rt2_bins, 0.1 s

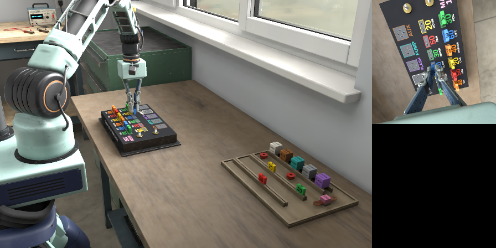R 388 447 88, -2 -2 -100, -100 1 2, 8. Base. Camera -14 -897 645, 38 83 -41, 91 -42 0

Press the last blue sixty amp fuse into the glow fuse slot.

0 128 128 126 128 128 128 255 128 128 128
